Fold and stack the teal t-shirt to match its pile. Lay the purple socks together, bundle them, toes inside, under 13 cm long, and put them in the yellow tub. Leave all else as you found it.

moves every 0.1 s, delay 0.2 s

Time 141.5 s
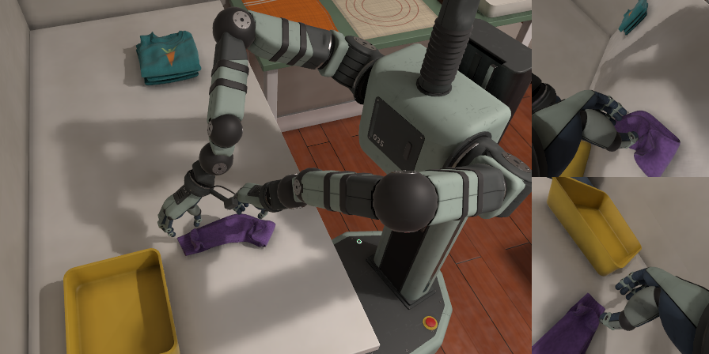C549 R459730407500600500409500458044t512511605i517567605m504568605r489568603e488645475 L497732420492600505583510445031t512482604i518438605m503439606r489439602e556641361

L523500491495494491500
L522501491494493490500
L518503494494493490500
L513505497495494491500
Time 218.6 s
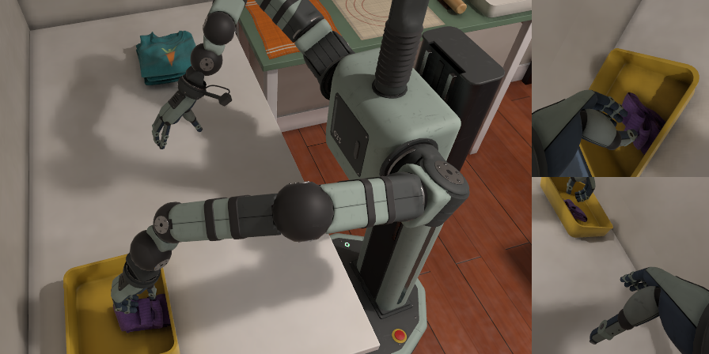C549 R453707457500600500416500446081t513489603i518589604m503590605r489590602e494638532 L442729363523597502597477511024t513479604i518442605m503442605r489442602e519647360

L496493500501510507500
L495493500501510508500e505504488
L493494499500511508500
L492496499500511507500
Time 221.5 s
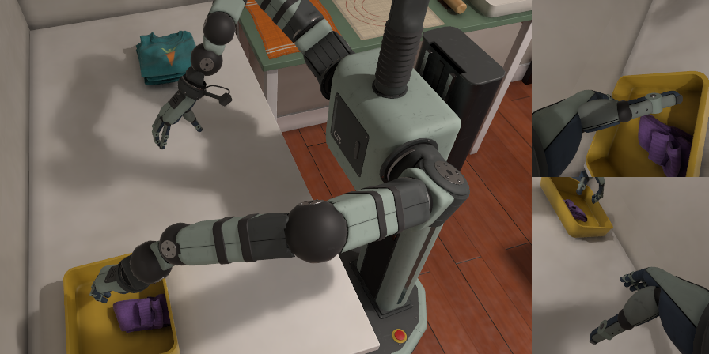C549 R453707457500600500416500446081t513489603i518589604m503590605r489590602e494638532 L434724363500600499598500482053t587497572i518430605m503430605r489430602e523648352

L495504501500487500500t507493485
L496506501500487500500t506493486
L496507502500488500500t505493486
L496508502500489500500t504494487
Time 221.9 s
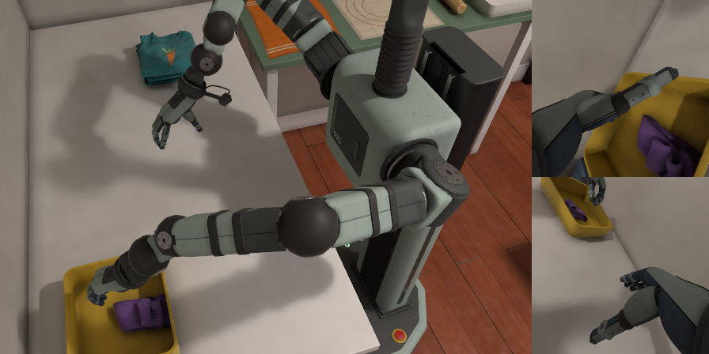C549 R453707457500600500416500446081t513489603i518589604m503590605r489590602e494638532 L431726364500600500600500498045t597489556i518430605m503430605r489430602e521649355

L497510502500490500500t502495490
L498510501500490501500
L499510502500492500500
L500507501500494500500
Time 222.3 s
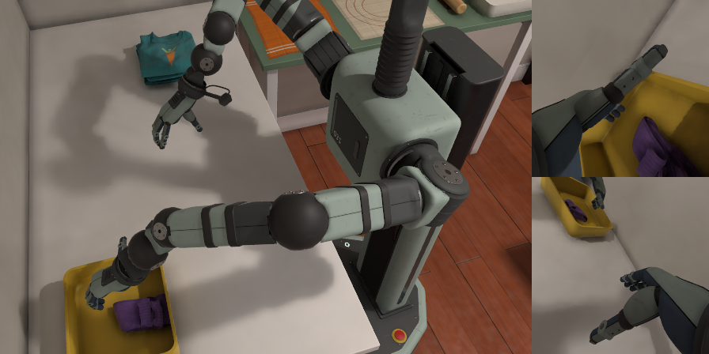C549 R453707457500600500416500446081t513489603i518589604m503590605r489590602e494638532 L429730365500600500599500515037t603481539i518430605m503430605r489430602e517652359

L500505501500496500500
L501502500
hold
hold
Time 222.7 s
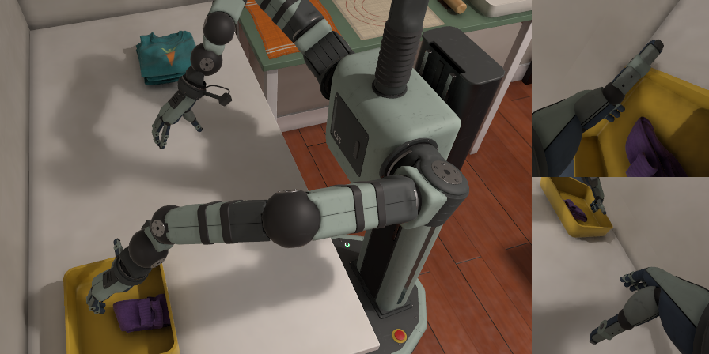C549 R453707457500600500416500446081t513489603i518589604m503590605r489590602e494638532 L428733366500600501597500525036t603479536i518430605m503430605r489430602e515654362

L501501499
L501504500
L501508501
L501511500
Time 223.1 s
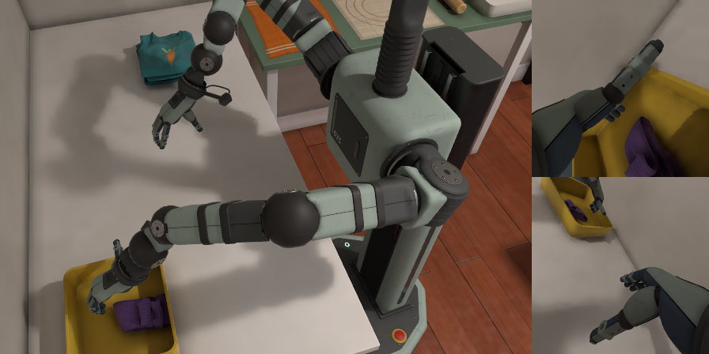C549 R453707457500600500416500446081t513489603i518589604m503590605r489590602e494638532 L428734366500600501597500525036t603479536i518430605m503430605r489430602e515655362

L502513500
L502513500
L502512500
L503511501
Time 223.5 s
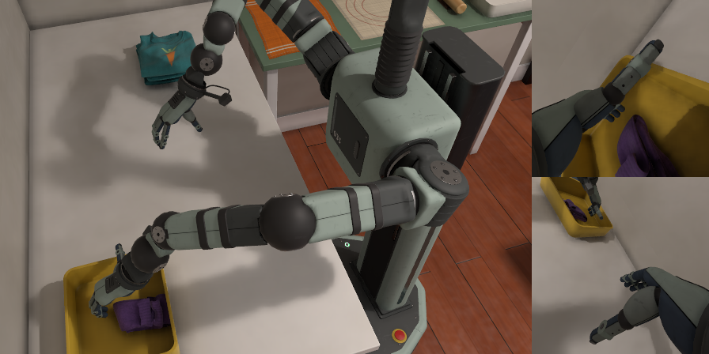C549 R453707457500600500416500446081t513489603i518589604m503590605r489590602e494638532 L428739366500600501597500525036t603479536i518430605m503430605r489430602e514657362

L504508501
L504505500
L505502500
L505500501
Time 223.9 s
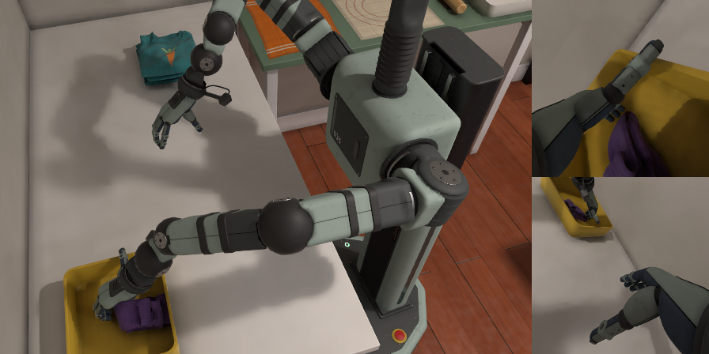C549 R453707457500600500416500446081t513489603i518589604m503590605r489590602e494638532 L428744366500600500597500525036t603479536i518430605m503430605r489430602e514660362

L505499501
L506499501
L506499501
L506499501
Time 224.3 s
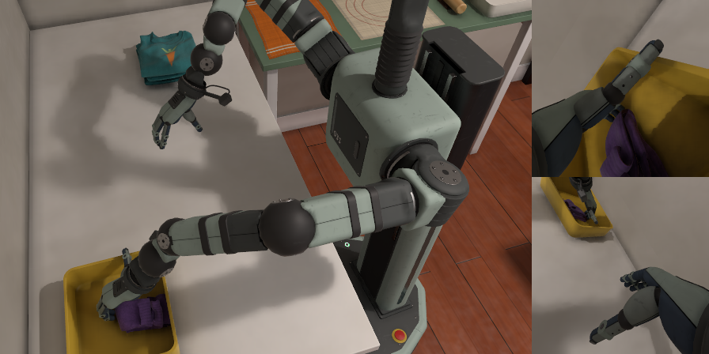C549 R453707457500600500416500446081t513489603i518589604m503590605r489590602e494638532 L430744367500600501597500525036t603479536i518430605m503430605r489430602e514660361

L506499501
L506499501
L506499501
L506499501e501502496
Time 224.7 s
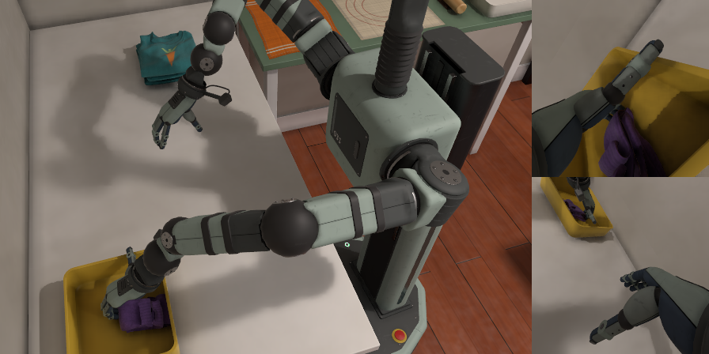C549 R453707457500600500416500446081t513489603i518589604m503590605r489590602e494638532 L432744368500600501597500525036t603479536i518430605m503430605r489430602e515658360

L506499501
L506500501
L505500501
L506499501
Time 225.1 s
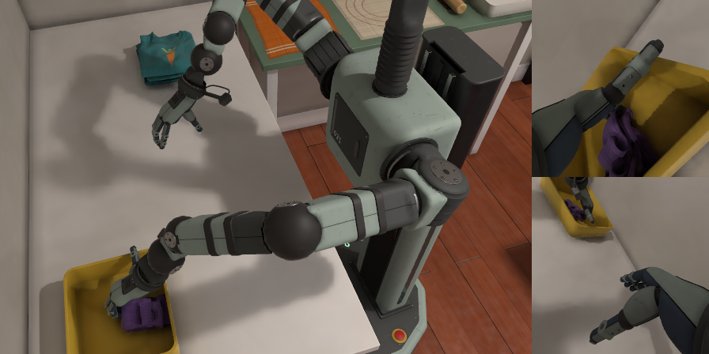C549 R453707457500600500416500446081t513489603i518589604m503590605r489590602e493637532 L434744368500600501597500525036t603479536i518430605m503430605r489430602e516658358

L506499501499500500500
L505499500
L504499500
hold
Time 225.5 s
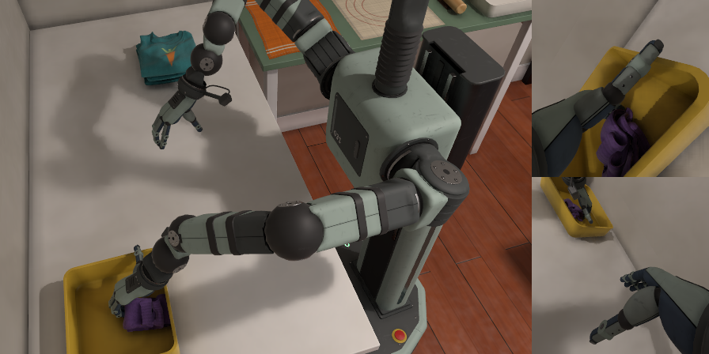C549 R453707457500600500416500446081t513489603i518589604m503590605r489590602e493637532 L436744369500600500597500525036t603479536i518430605m503430605r489430602e517657358

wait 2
L503499500
L505499500
L506499500
L506499501
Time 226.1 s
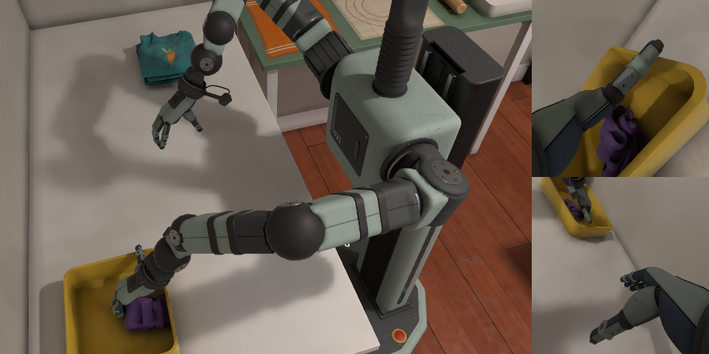C549 R453707457500600500416500446081t513489603i518589604m503590605r489590602e493637532 L437744369500600500597500525036t603479536i518430605m503430605r489430602e517656357

L505498500
L505498500
hold
hold
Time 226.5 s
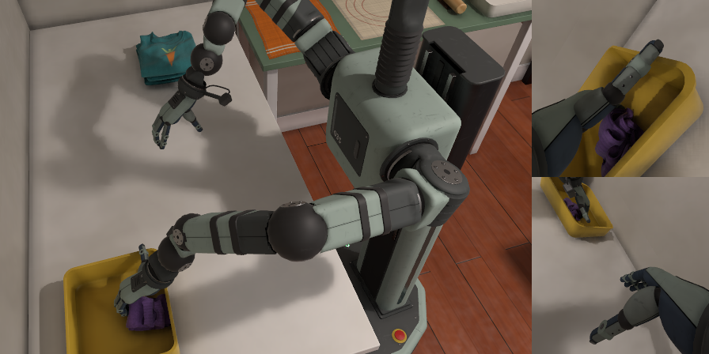C549 R453707457500600500416500446081t513489603i518589604m503590605r489590602e493637532 L439744369500600500597500525036t603479536i518430605m503430605r489430602e518655356

hold
L500499499
L499499499
L496499498
L494498498
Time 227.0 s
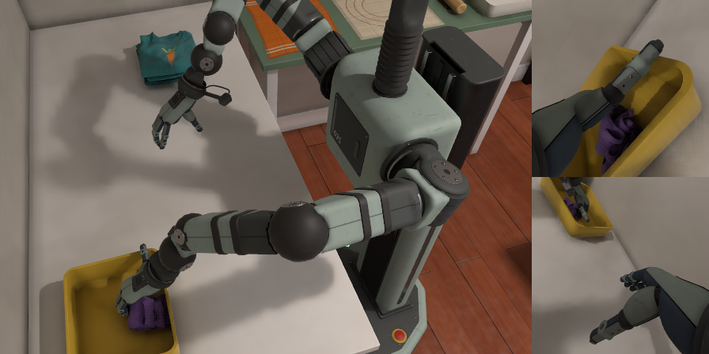C549 R453707457500600500416500446081t513489603i518589604m503590605r489590602e493637532 L439744369500600500597500525036t603479536i518430605m503430605r489430602e518655356

L492497497
L491496496
L491494496
L491491497
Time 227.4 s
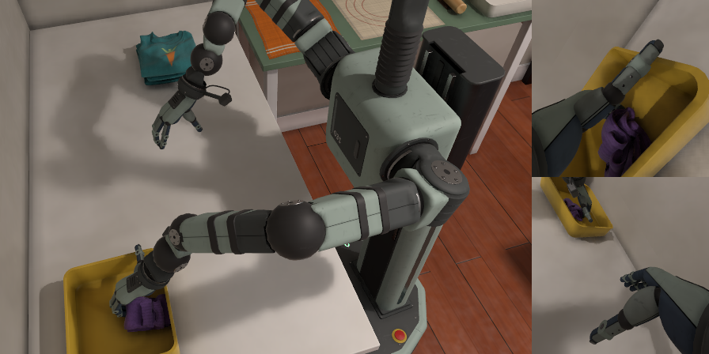C549 R453707457500600500416500446081t513489603i518589604m503590605r489590602e493637532 L436743368500600500597500525036t603479536i518430605m503430605r489430602e517656358

L492488497
L493486496
L495486497
L498486498
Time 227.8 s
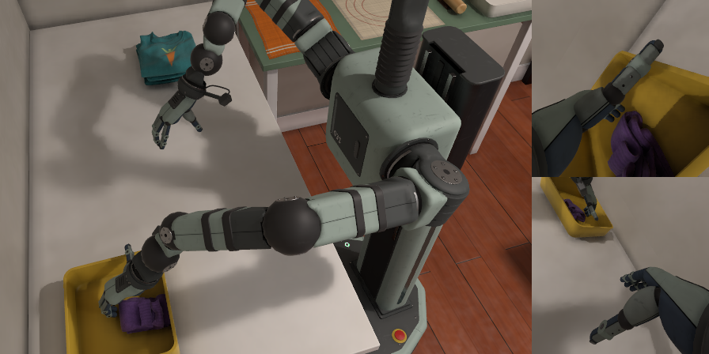C549 R453707457500600500416500446081t513489603i518589604m503590605r489590602e493637532 L431740367500600500597500525036t603479536i518430605m503430605r489430602e516656360

L499486499501502500500
L500487499501503500500
L501487498500503501500
L502488499500503501500
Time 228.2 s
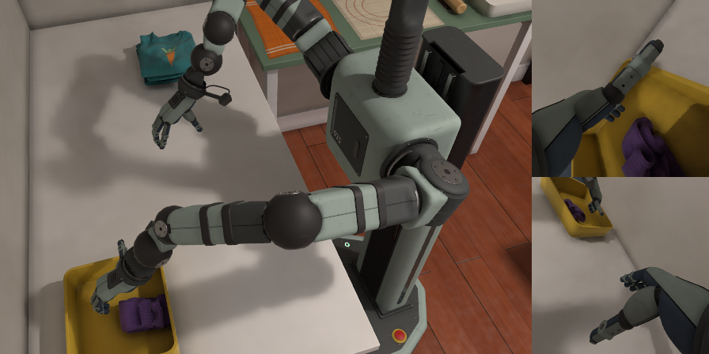C549 R453707457500600500416500446081t513489603i518589604m503590605r489590602e493637532 L429734366500600500597499524036t603479536i518430605m503430605r489430602e516654361

L501488499500503500500
L501489499500503500500
L501490499500502500500
L502492499500502500500
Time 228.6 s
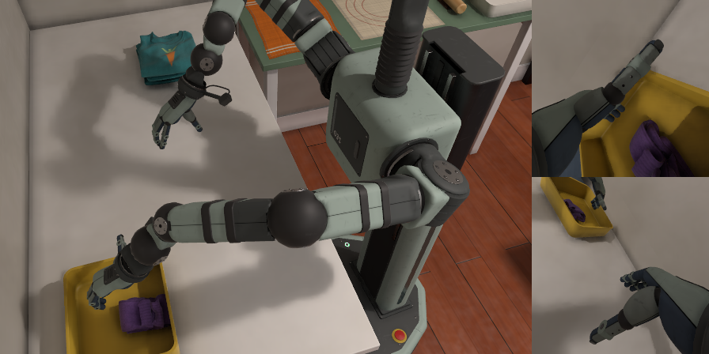C549 R453707457500600500416500446081t513489603i518589604m503590605r489590602e493637532 L429729365500600500598500519036t603479536i518430605m503430605r489430602e517651360

L502494499
hold
hold
L501499500
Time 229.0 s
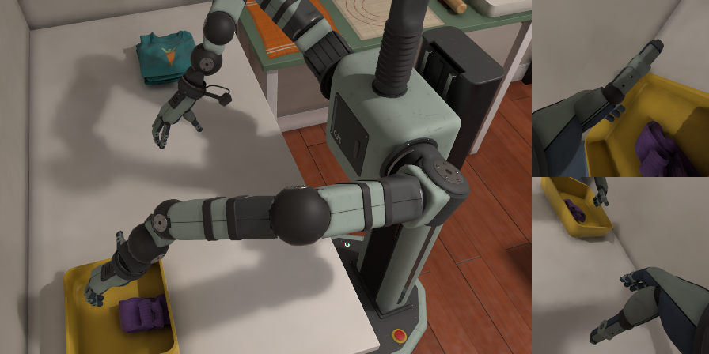C549 R453707457500600500416500446081t513489603i518589604m503590605r489590602e493637532 L429725365500600500599500517036t603479536i518430605m503430605r489430602e518649359

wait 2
L503498500t497506513i500488500m500488500r500488500
L504495500t483517537i500486501m500485500r500486500
L505491499500501500500t462524551i500488500m500484499r500487499
L508488500t439523549i500491498m500490499r500490499
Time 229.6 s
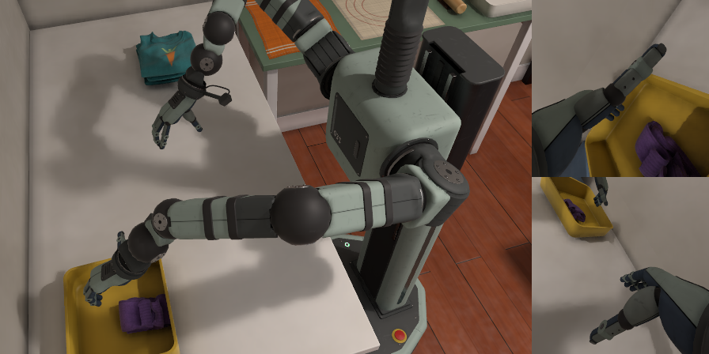C549 R453707457500600500416500446081t513489603i518589604m503590605r489590602e493637532 L429725365500600500599500517047t601483544i518423606m503424606r489423603e518648359

L511484500500501500500t427514531
L513481500500501500500m500498500r500496500
L515480501500502500500
L517482501
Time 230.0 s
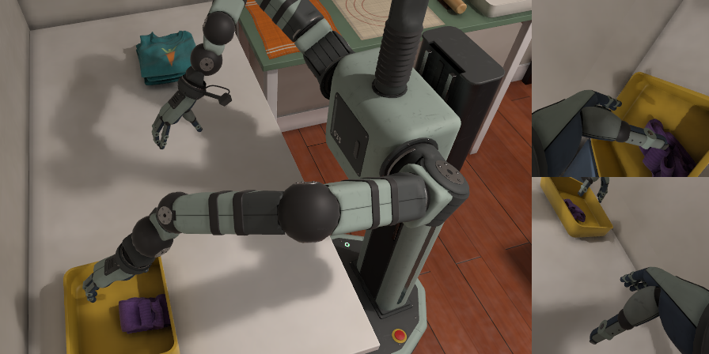C549 R453707457500600500416500446081t513489603i518589604m503590605r489590602e493637532 L433719365500600500599500515080t530510603i518414605m503411605r489411602e521644358

L518485501500502500500t497500500e513490490
L519488501
L520490502500502500500
L521491502500502500500
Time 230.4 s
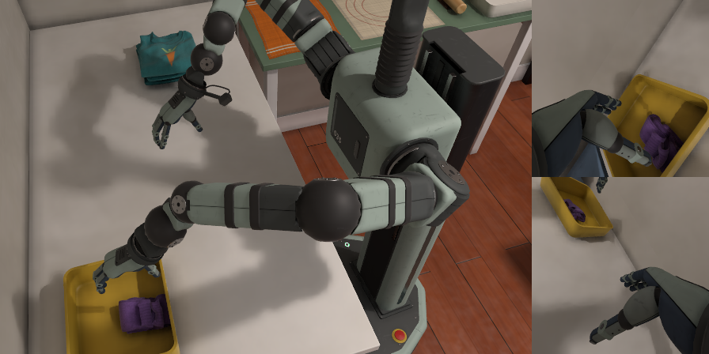C549 R453707457500600500416500446081t513489603i518589604m503590605r489590602e493638532 L441712366500600500599500512080t513511603i518414605m503410605r489410602e529637353

L523491502500502500500
L523492502500502500500
L524493503500502500500
L525494504500502500500
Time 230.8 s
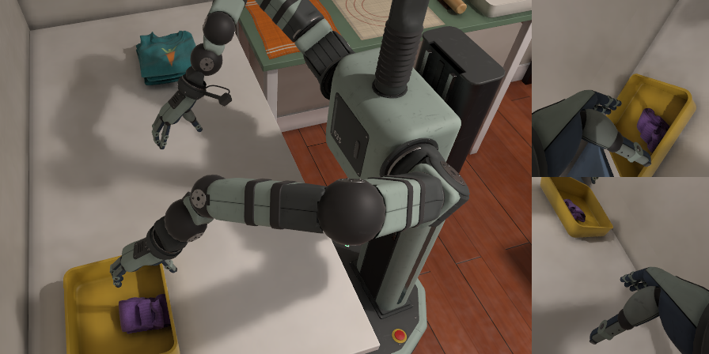C549 R453707457500600500416500446081t513489603i518589604m503590605r489590602e493637532 L449709367500600500600500510080t513510603i518414605m503410605r489410602e534633350

L526494503500502500500
L527495503
L526496503500501500500
L524497503500502500500
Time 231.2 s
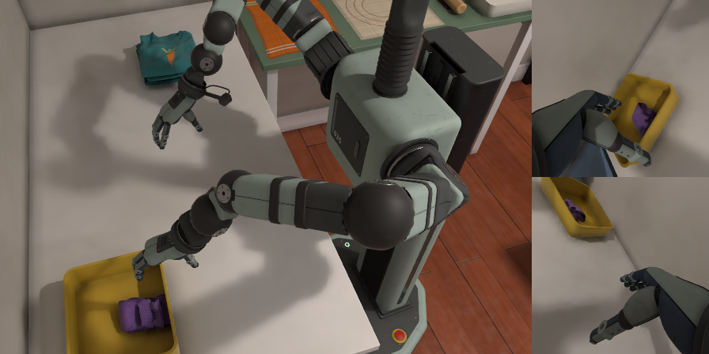C549 R453707457500600500416500446081t513489603i518589604m503590605r489590602e493637532 L459706369500600500600500507080t513510603i518414605m503410605r489410602e542629346

L520498503
L516499502500501500500e508501494
L512500502e505502495
L508499501
